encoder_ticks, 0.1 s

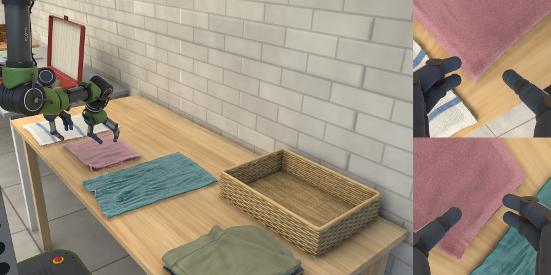R joints -25 -16 101 26 -85 59, 361 -62 99, 36 -1 -93, 71 -65 29, 48, tips 0 -33 145, 12 32 146, -12 32 146. L joints -23 -33 112 26 -81 54, 255 118 94, 36 2 -93, -72 -64 -29, 48, tips 0 33 146, 12 -32 147, -12 -32 147. Torso joints 820. Base. Camera -275 -1472 777, 58 71 -41, 78 -63 2
1764,1871,3201,2348,1076,2717,48,0,-33,145,12,32,146,-12,32,146,1782,1675,3318,2345,1131,2661,48,0,33,146,12,-32,147,-12,-32,147,820,0,0,2048

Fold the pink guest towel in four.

1786,1921,3151,2401,1090,2791,48,0,-33,145,12,32,146,-12,32,146,1795,1697,3301,2402,1143,2737,48,0,33,146,12,-32,146,-12,-32,147,820,0,0,2048
